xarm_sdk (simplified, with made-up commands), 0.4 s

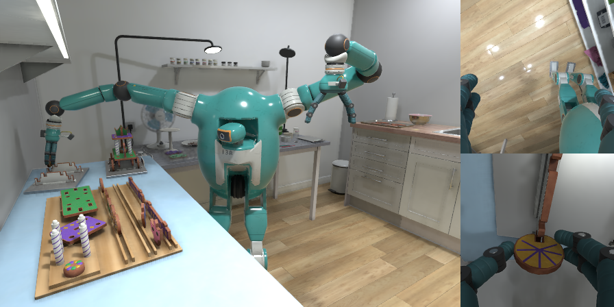R 88 -855 81, 8 -19 -98, 87 49 -3, 48, tips 0 -33 145, 12 27 146, -12 36 147. L 316 314 299, 0 0 -100, 0 -100 0, 126, tips 0 75 145, 12 -74 147, -12 -74 147. Base. Camera 1250 3 414, -97 -3 -25, -3 100 0
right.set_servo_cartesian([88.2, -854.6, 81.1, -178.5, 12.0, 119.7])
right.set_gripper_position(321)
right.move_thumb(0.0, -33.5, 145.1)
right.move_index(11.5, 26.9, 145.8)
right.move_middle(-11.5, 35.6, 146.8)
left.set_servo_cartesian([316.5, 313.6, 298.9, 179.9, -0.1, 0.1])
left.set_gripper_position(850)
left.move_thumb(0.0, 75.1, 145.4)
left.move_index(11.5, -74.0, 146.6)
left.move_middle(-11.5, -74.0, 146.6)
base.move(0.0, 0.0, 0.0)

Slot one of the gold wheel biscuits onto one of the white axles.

right.set_servo_cartesian([88.3, -854.5, 67.6, -178.6, 12.4, 119.6])
right.set_gripper_position(222)
right.move_thumb(0.0, -26.8, 144.0)
right.move_index(11.5, 27.1, 145.9)
right.move_middle(-11.5, 25.6, 145.5)
left.set_servo_cartesian([316.6, 313.4, 299.0, 179.9, -0.1, 0.1])
